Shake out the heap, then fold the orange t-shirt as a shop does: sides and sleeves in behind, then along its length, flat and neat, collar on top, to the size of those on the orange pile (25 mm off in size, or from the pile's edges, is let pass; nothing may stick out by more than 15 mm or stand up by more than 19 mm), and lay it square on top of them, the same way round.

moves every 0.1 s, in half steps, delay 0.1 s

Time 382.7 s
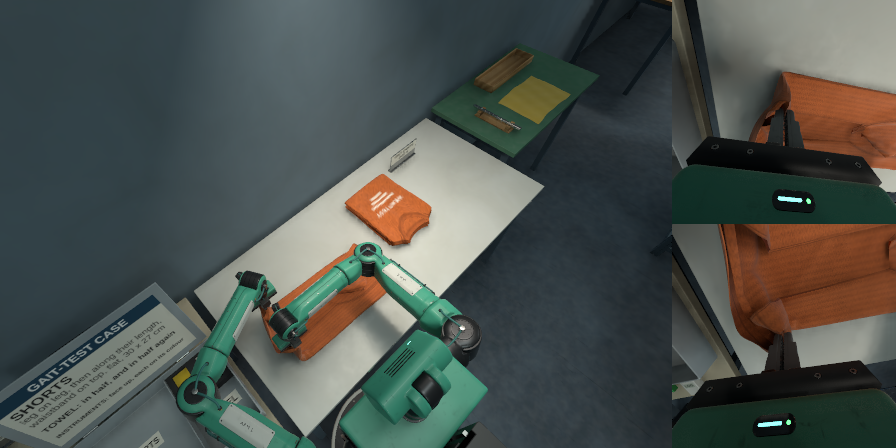C555 R451820344500600501576499565003e519779405 L421821379501600501576498565003e401753289

R547442538e547444544 L548442537499500501500e533468553
R547440538499500501500 L549440538499500501500
R547440538e552462535 L549440538
R547442538e551442534 L548442537
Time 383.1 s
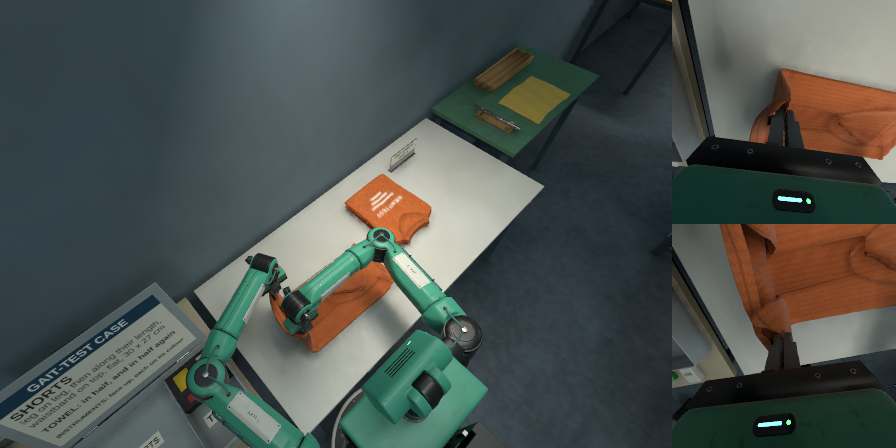C555 R461807353499600500576501565003e530768414 L432809387500600500576500565003e408746298

R544444535 L545444534
R544448535 L544448533
R542452534e549464521 L542452534
R542460534e556444519 L544460533
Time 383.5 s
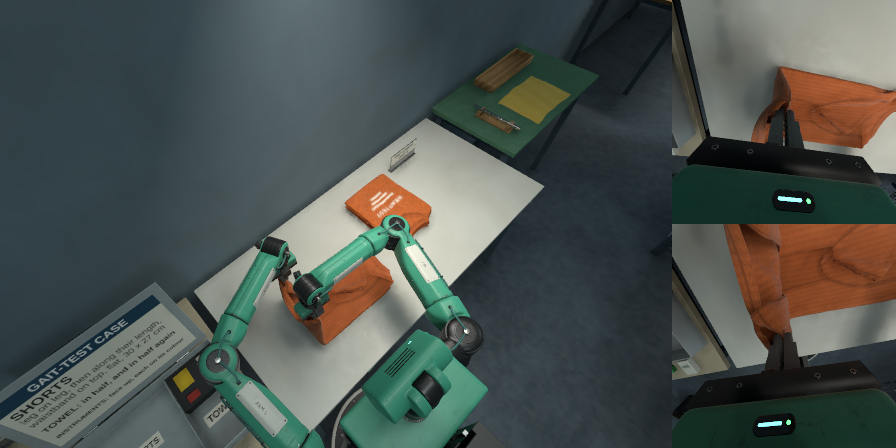C555 R471796361499600500576500565003e542758419 L441797396500600500576500565003e416741307

R539468531e553458517 L541468530
R535472527e543484513 L535474527
R530478523 L528476523
R523484519 L523484516
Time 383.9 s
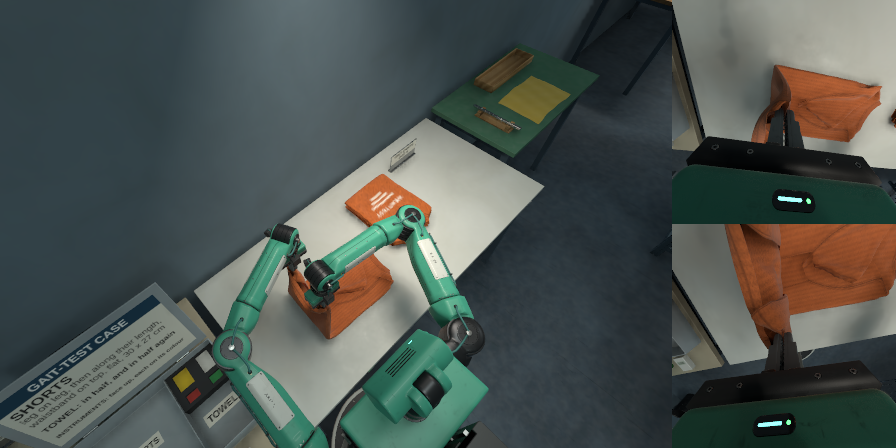C555 R479790368499600500576500565003e552751422 L449791402500600500576500565003e423738313

R516488512 L517488511
R511492505 L511492505
hold
R501498499
